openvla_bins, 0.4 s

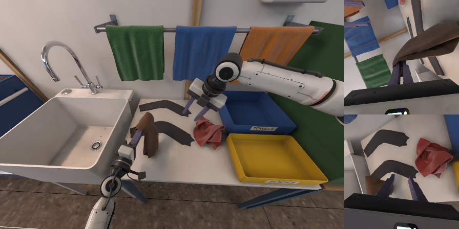R 86 0 528, -26 49 83, 83 56 -7, 50. L -145 65 561, 23 -68 70, -23 66 71, 8. Base. Head 0 45. Camera 1360, 0 -71 -71

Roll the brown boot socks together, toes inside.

128 128 128 128 128 128 100 133 128 123 127 140 142 14 128 128 128 128 128
